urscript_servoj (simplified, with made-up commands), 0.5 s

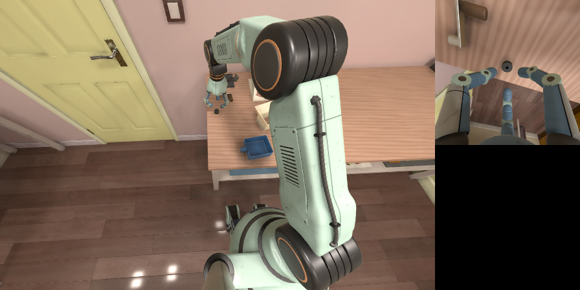R joints -18 36 78 -3 57 -150, 551 183 75, 2 0 -100, -98 18 -2, 43, tips 0 -30 147, 26 15 147, -26 15 146. Torso joints 271. Base. Camera 37 207 620, 45 -2 -89, -5 -100 0
servoj([-0.3179, 0.6339, 1.3615, -0.0606, 0.9928, -2.6124])
rq_move(178)
set_thumb([0.000, -0.030, 0.147])
set_index([0.026, 0.015, 0.147])
set_middle([-0.026, 0.015, 0.146])
set_torso([0.271])
set_base([0.000, 0.000, 0.0000])

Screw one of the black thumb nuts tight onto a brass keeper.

servoj([-0.3231, 0.6586, 1.3234, -0.0569, 1.0291, -2.6172])
set_index([0.025, 0.015, 0.147])
set_middle([-0.025, 0.015, 0.146])
